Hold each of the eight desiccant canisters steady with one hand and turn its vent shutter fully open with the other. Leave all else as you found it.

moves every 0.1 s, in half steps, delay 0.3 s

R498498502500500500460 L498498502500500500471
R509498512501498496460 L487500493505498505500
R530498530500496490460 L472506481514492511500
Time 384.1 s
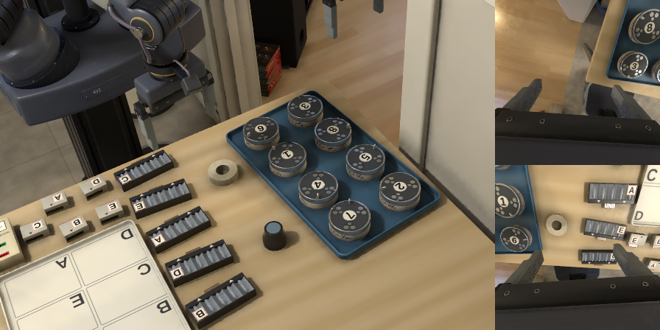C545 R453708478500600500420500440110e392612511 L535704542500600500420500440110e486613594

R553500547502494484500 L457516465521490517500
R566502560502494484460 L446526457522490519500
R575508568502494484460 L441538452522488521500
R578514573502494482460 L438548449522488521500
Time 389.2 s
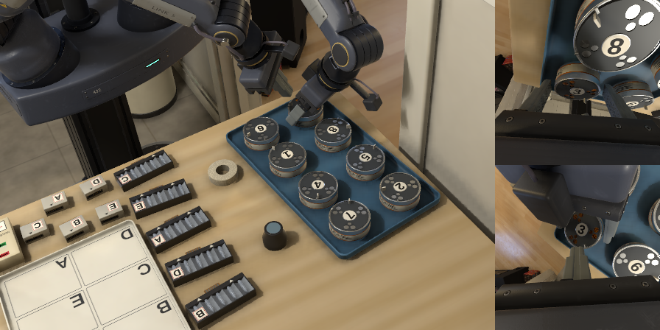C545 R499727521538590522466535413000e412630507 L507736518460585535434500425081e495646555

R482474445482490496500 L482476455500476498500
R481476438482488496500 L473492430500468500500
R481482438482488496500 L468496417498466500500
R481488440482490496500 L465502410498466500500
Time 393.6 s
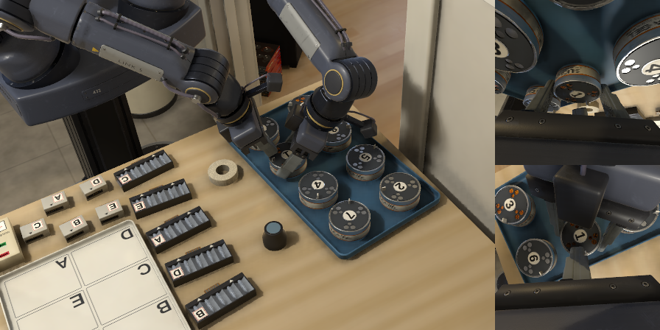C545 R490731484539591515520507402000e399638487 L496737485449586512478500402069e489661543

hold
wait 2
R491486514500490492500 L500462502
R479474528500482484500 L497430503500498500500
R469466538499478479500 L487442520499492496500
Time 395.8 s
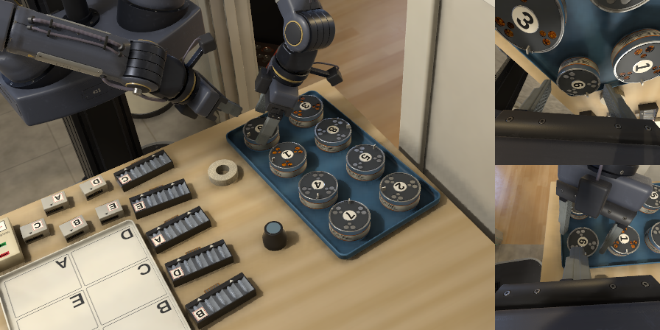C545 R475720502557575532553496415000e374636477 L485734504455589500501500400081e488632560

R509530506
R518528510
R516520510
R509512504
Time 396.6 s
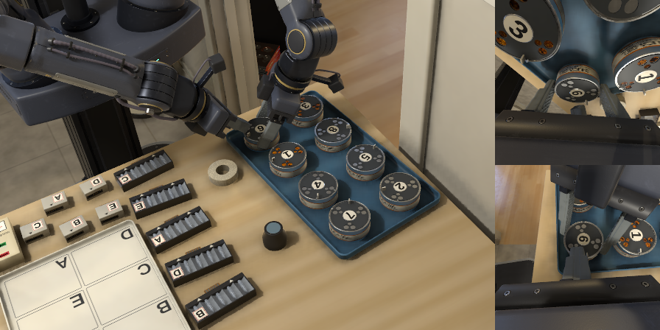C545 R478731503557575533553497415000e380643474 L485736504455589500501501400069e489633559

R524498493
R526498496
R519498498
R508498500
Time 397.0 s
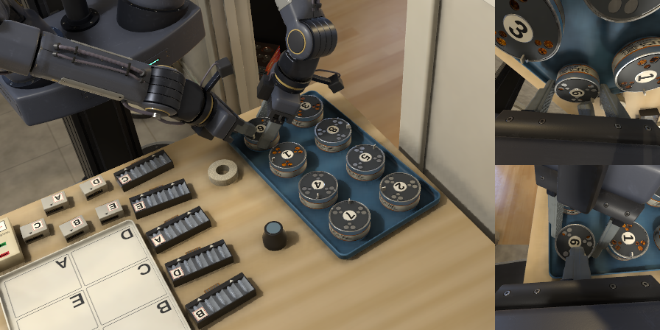C545 R482732500557575533553497415000e382645474 L485736504455589500501501400069e489633559

R498494500
R486490497 L497506503498502498512
R478478491
R474472490
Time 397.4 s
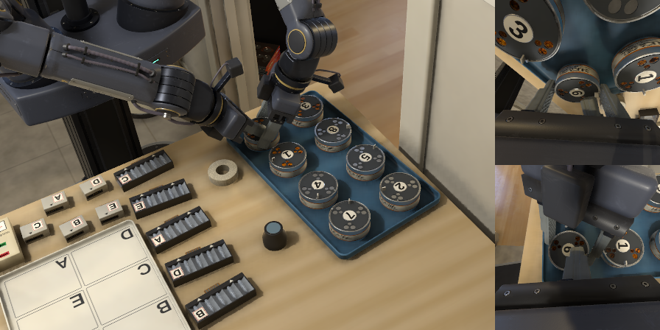C545 R485731499557576533553497415000e385647475 L485736504455589500501501400069e489633559

R481480494 L497508503500500500500
hold
hold
hold
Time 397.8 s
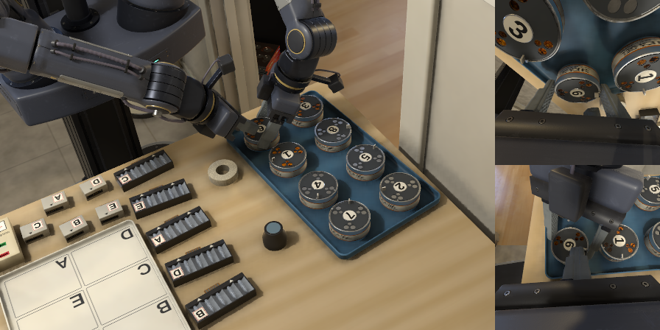C545 R482728498557575532553497415000e380644474 L485737504455589500500500400077e489633559

hold
hold
R477494482500502502540 L500462500
R461490464500502502540 L502430500498500498460
R482490469502502500540 L517442498494504490460
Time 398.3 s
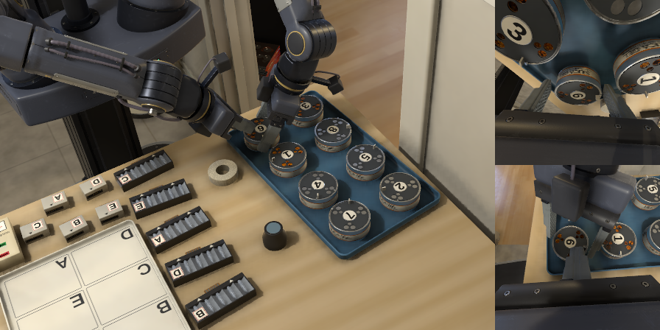C545 R481727497557575533553497415000e379643474 L485737504455589500501500400081e489633559

R522496483502502500540 L538470496489506483460
R562500500502502500540 L561476492486506480460
R587502514502502500540 L576474493484506480460
R598504519500502502540 L579474494485506478460
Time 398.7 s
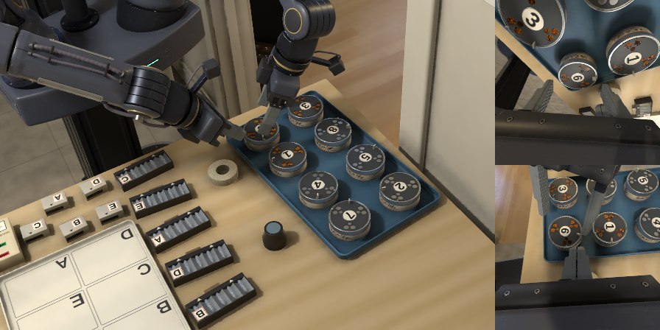C545 R477725491557576532551498414007e374643473 L488727503459591498499497400067e486627562

R600504519500504502537 L579476494485508478460
R598506519 L580484490485508478500
R596506520500504500500 L580492490483506476500
R585506522 L568502489485506478500
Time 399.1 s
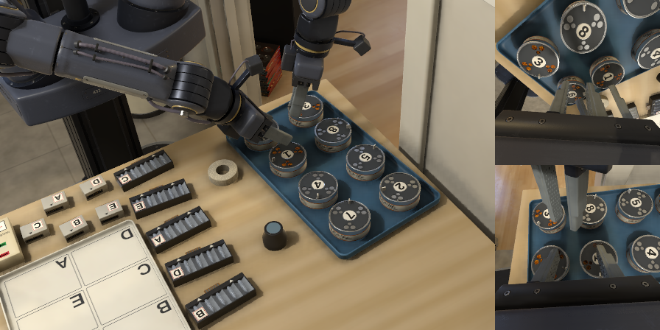C545 R497726494556576532550499414065e389648476 L504721501474596489493487401018e486625567

R567502520 L552506489486506480500
R536500512500502498500 L527504492492504488500
R509498504 L507500497
L498498500
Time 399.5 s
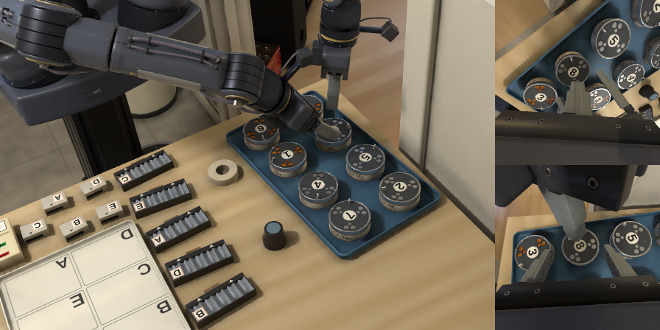C545 R517728498556576532549500413080e408656484 L521721499489597479484477404000e489625569

hold
hold
hold
hold
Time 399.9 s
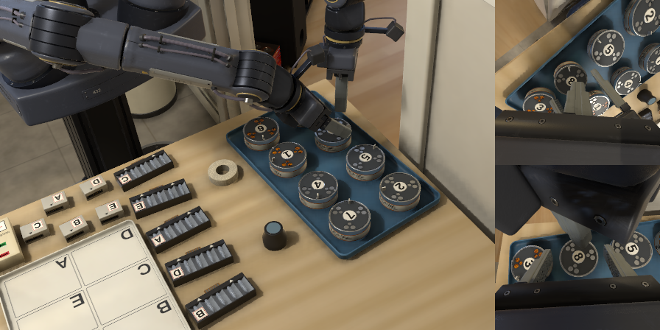C545 R520728499557576531548500412080e412658487 L523721498492597477482476405000e489626569

R496498499 L496498499
hold
R498498500
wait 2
R498528502 L504500499497502495500
R497554503500500500481 L511504496495502493500
R498548502 L515512495494502492500
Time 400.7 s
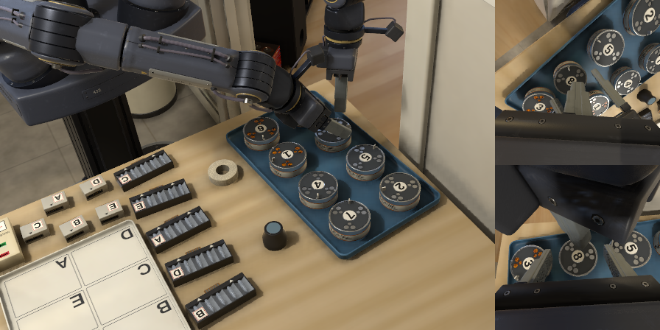C545 R520728499557576531548500412080e412658487 L523721498492597477482476405000e489626569

R498524502 L518522494494502492500
L516526493494502492500
L513526495495502493500
L508528494497502495500
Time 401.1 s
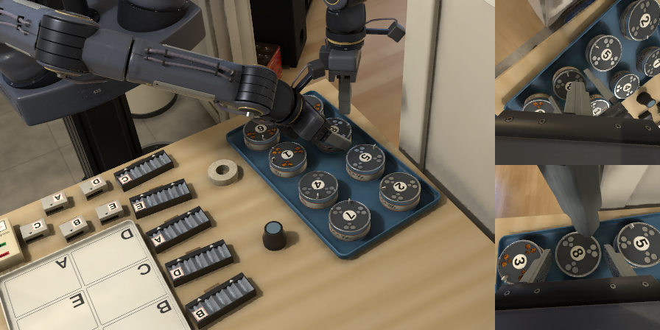C545 R520736499557576531548500412075e413663486 L525723497496596474480474406000e490626569

L500526492
R498504502500500500490 L497520493
L498512498
L498504510500498500500
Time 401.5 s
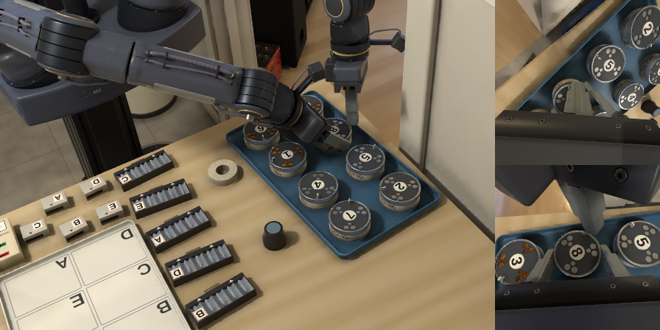C545 R520737499557576531548500412069e413663486 L529729496500596471477472407000e492629567

L495500521500496500500
L492498527500494500500
L487498528500492500500
L480498526500492500500
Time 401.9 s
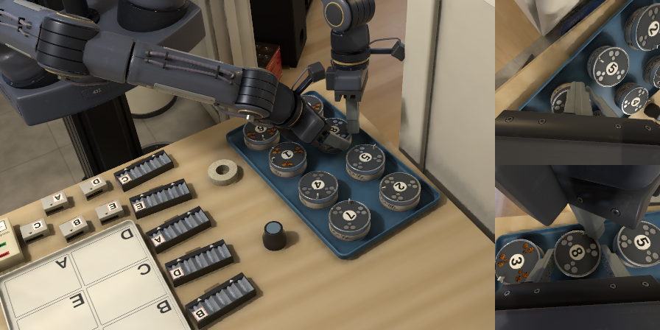C545 R520737499557576531548500412069e413664486 L528732496500596471478471407000e493631566

L475498521500494500500
L481498512
L490498506
L496496501
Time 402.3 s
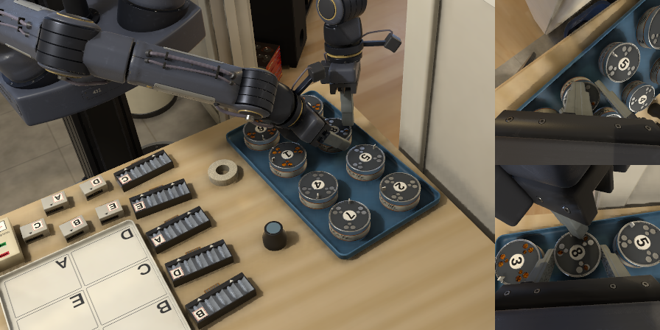C545 R520737499557576531548500412069e413664486 L526732501502595470483471406000e491627570

R498504500500502500512 L502490500502500500500
L503478503
L503470507
R498504502 L501478504
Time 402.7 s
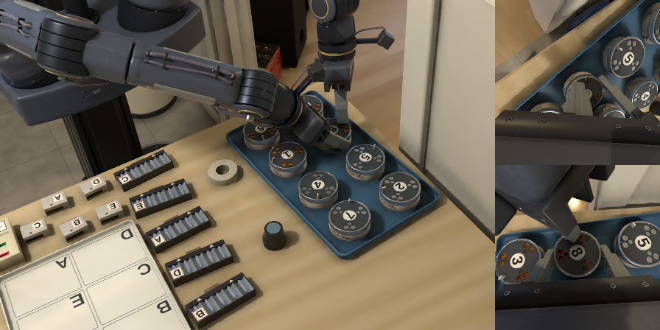C545 R520737499557576532548500413069e413664486 L524732502502595470484471406000e490625570

hold
R498496502
hold
hold
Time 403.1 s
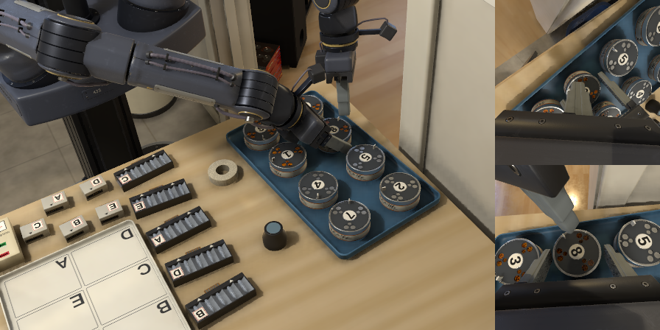C545 R520737499557576531548500412081e413664486 L525728503502596471484471406000e489623572

hold
R498462502 L499494504498504500500
R500432498500502502500 L501490506496506501500
R511442480498512502500 L505486513494508501500
R524472460497524503500 L511484517493508503500
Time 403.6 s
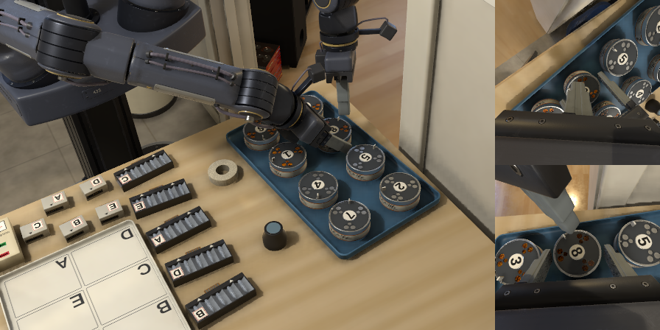C545 R520737499557576531548500412081e413664486 L525728503502596471483471406000e489623572

R539490439499532506500 L512486519493508503500
R547496429499534506500 L509488514494510501500
R542502434497534503500 L498496500496510501500
R533508444497530503500 L487502485496508501500
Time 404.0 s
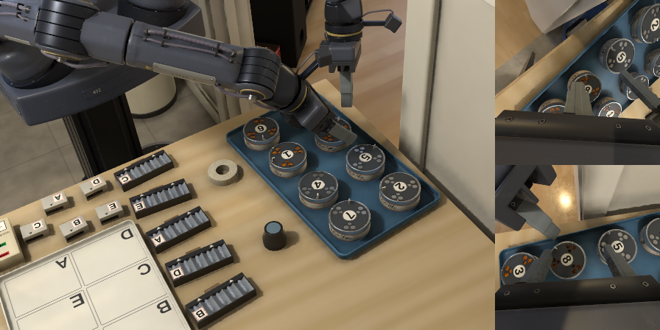C545 R524727493559577523536500407081e414657489 L527725506499594466478467408000e491623577

R517506469498518502500 L487502487
R505502489
hold
R496498501500500500500
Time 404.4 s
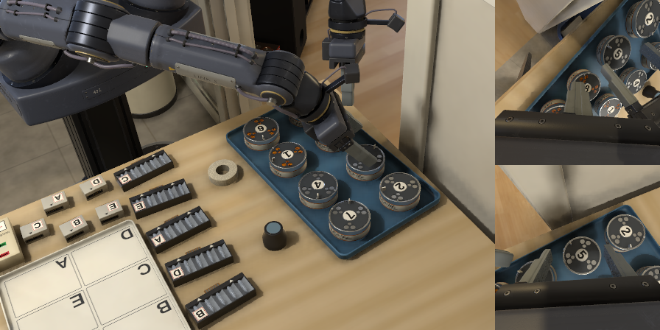C545 R533728479560580509514500401081e423665498 L527725505496593463473464411000e494624580

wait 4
R496498501
hold
hold
R496528501
R494554501
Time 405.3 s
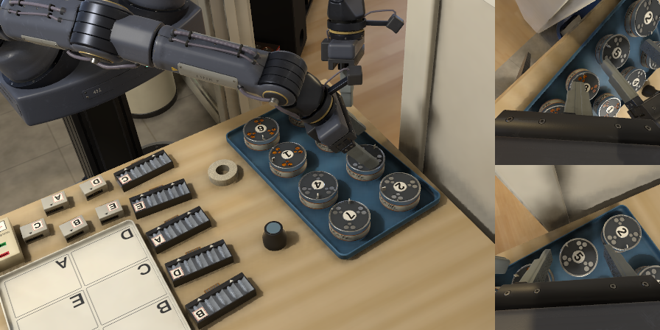C545 R533728479560580507513500401081e424666499 L527725505496593463473464411000e494624580

R494548501
R498522502500502498500
R498506502
hold
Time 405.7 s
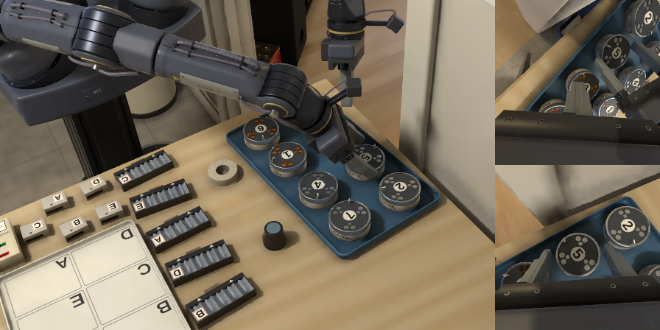C545 R533734479560580508513500401081e425670498 L527725505496593463473464411000e494624580

hold
R496496501500500500480
hold
R498498502
hold
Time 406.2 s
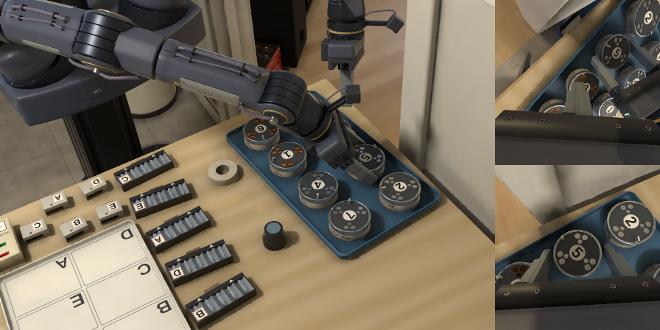C545 R533737479560579507512500401081e425671498 L527725505496593463473464411000e494624580

hold
hold
R496494501 L498496500498502502500
R496476501 L495486497493512503500
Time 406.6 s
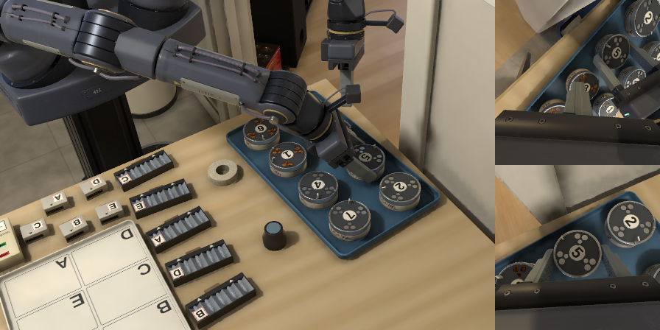C545 R533737479560580507512500401069e425671498 L527725505496593463473464411000e494624580

R496454501500498500500 L493474494487524503500
R495444505500494500500 L490464490480528506500e530516538
R490444508500490500500 L490462490480530506500
R474458517500486500500 L490464490480532506500
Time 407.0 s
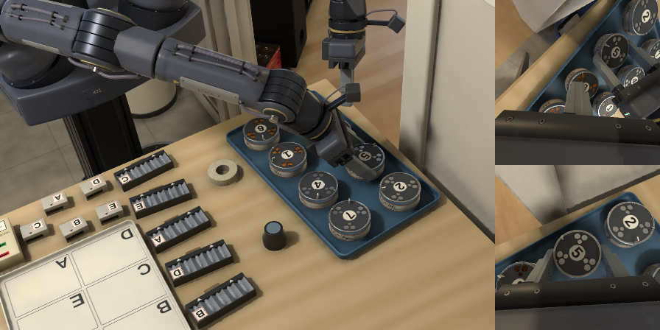C545 R533735479560579507512500401069e424670498 L526724505493592461470461413000e495624581

R452478528500484500500 L489470487480532508500
R436488537500482498500 L489474487480532508500
R429496541502480500500e440456457 L490476490480532506500
R436500539502482500500 L490482491480530506500
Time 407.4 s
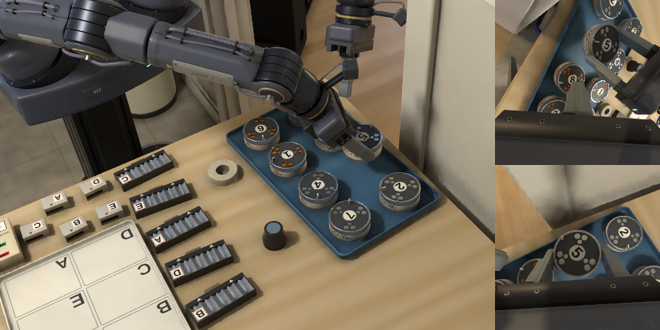C545 R532726480559580510518500402069e422662496 L525717503482586453455450426000e500627589

R450504532500484500500 L491486494482526506500
R471502518500490500500 L494492499489516504500
R488500506
hold
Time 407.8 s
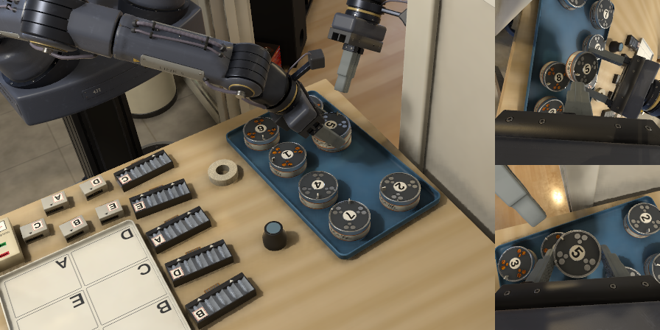C545 R517724489558579519532500405069e409651488 L523712500464576446441436450000e506633592

hold
hold
hold
hold
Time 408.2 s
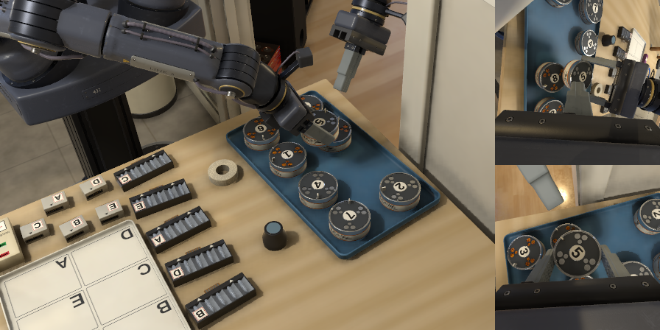C545 R513725491557579522536500407069e407650486 L523711500458573445439433457000e508636592

R500498500
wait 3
L482526479
L468550462
L472540469
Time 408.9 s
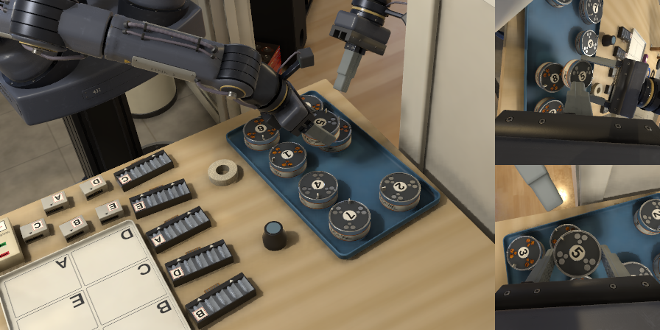C545 R514725491557579522536500407069e407650486 L523711500459573445439433457000e508636592

L486516489500500498500
L485502503
L480498508
L475498509
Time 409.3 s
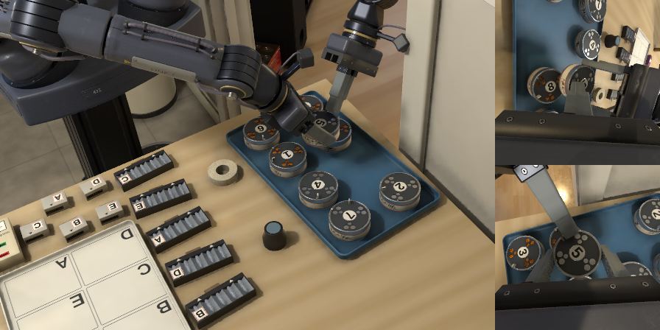C545 R514725491557579522536500407069e407650486 L518719494458573446439433457000e509640587

L470498505
L467498499
L471498493
R498496498500500500500 L479498493
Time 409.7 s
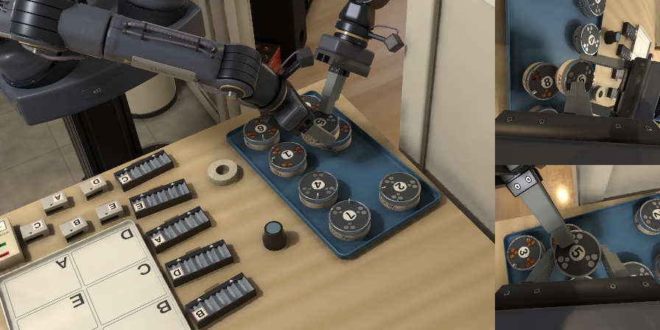C545 R513725491556580522537500407069e407650486 L514719495459573446439434457000e508638589

L488498497
L499496506
L509490514
L524468530
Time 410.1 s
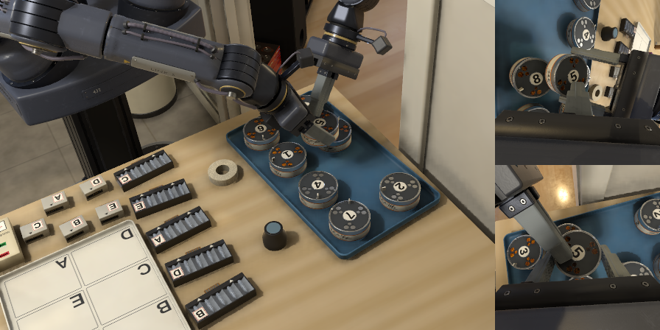C545 R513725491556580522537500407069e407650486 L510719494459573445438434457000e507636588

L531448544
R496500499 L521458532
hold
L498498500
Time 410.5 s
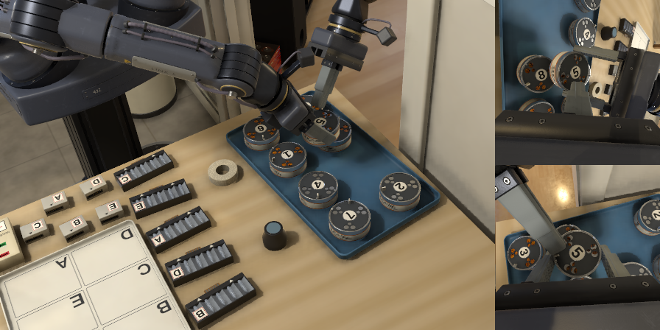C545 R514725491556580522537500407069e407650486 L513715498459573446439434457000e507635591

hold
L496502499500498500500
L487522485
L480540473
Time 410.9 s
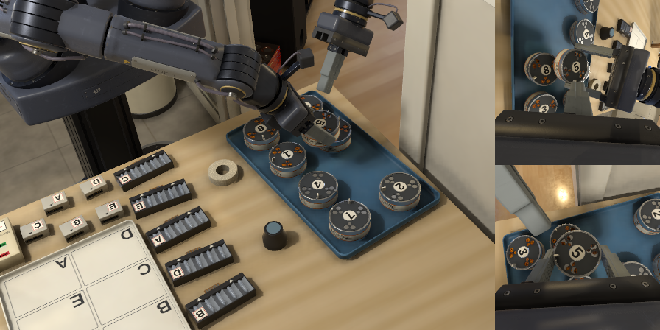C545 R514725491556580522536500407069e407650486 L515711500459573446439434457000e505632594

L485534478
L490516490
L485504494
L479500493
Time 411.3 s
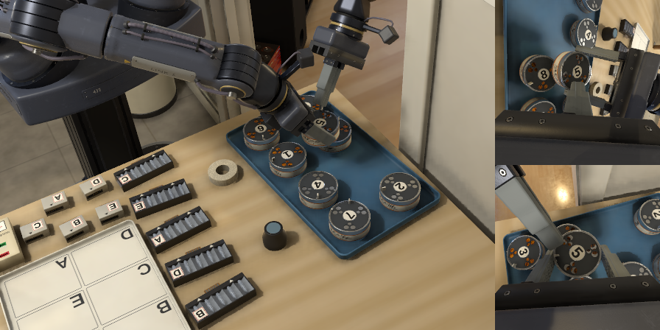C545 R514725491556580522537500407069e407650486 L513717497459573446439433457000e507635591

L483498492
hold
L499494504
L508488512
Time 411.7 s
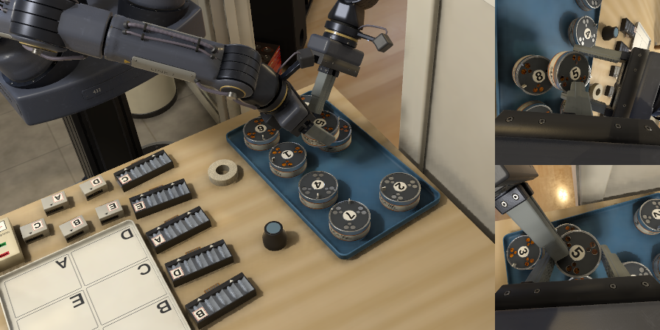C545 R513725491556580522537500407069e407650486 L510719495459573445439434457000e507636589

L522468530
L530450540
L518462529
L504484511
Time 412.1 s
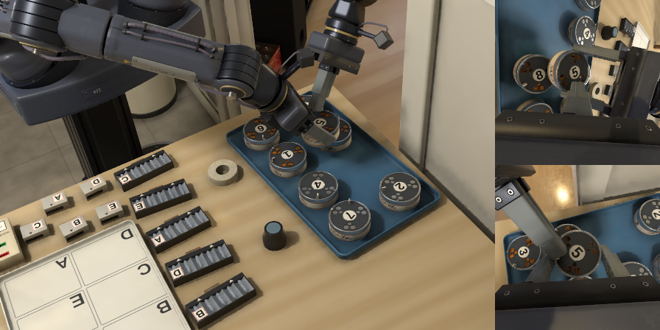C545 R514725491556580522537500407069e407650486 L511717497459573445439434457000e506635590

hold
hold
R517494489500508500500 L498498498499504496500
R536494476500516500500 L501498496496508489500
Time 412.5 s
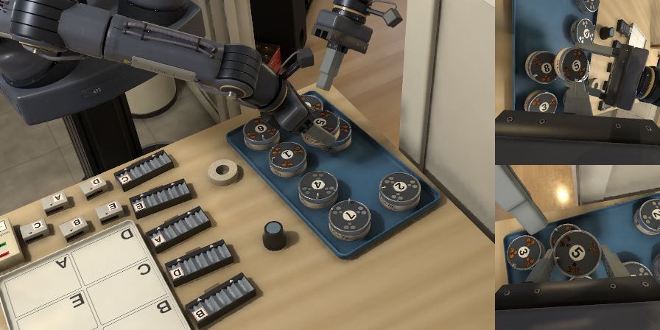C545 R514725491556580522537500407069e407650486 L515711501459573445439434457000e505631595

R555496465500518500500 L501500494497510485500
R565498459500520498500 L500500492498510483500
R560500461498520498500 L500500492497510485500
R549504466498520500500 L499502494497510485500
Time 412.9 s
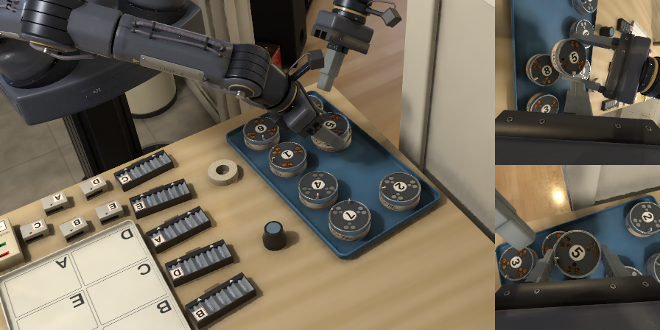C545 R519724487557580518530500404069e410652488 L516711501461574446434436460000e505631594

R530512478498516500500 L500502492497510485500
R512524491500510500500 L500502492498510483500
R501542496 L500504492497510485500
R498556500 L500506492497512485500
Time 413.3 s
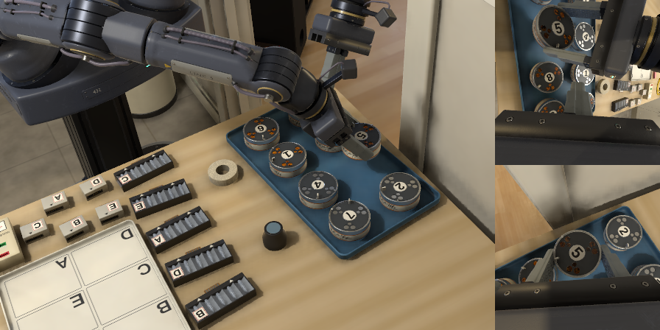C545 R532725480560580510516500401069e422663496 L516711499465578447424444467000e504631593

R496544501 L502506492497510485500
R496522501498500498512 L501504494497508485500
hold
R496498501500500500500
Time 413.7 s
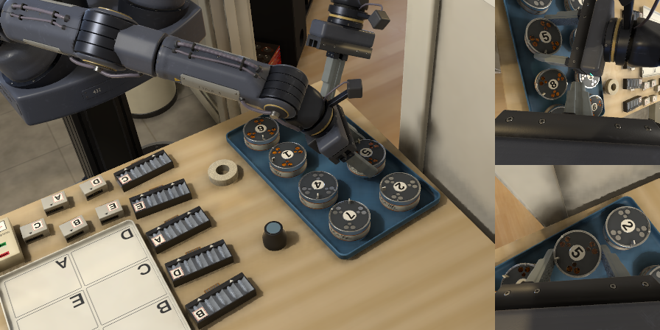C545 R533736479560580508513501401069e425671499 L517713497470580448416453475000e504631591

hold
hold
hold
hold
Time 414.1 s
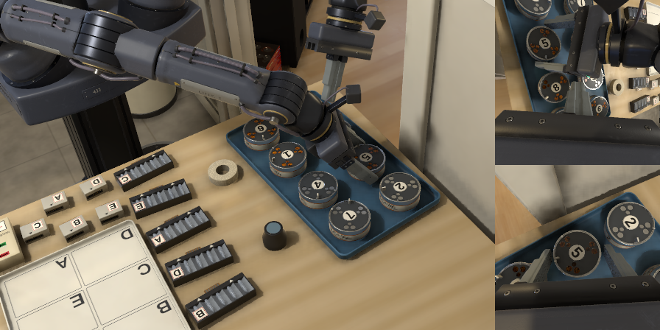C545 R533737479560579508513500401081e425672498 L517713496473581448413457477000e503630590

hold
hold
R495498503
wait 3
R496462499 L506496512498506491540
R494430499498500500460 L510492519498512483540
R484436488493492494460 L504494501496514481540
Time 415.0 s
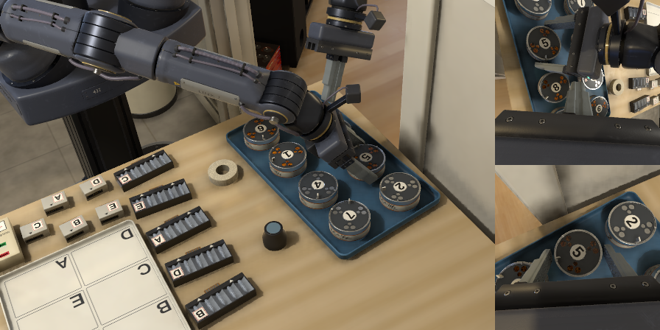C545 R533737479560579508513500401081e425672498 L517713496473581448413456477000e503630590

R469460474486482489460 L496498474497514479540
R452468452483476486460 L485504449497514479540
R439466443481476483460 L476504435497514479540
R430466439481476483460 L473508428497516479532
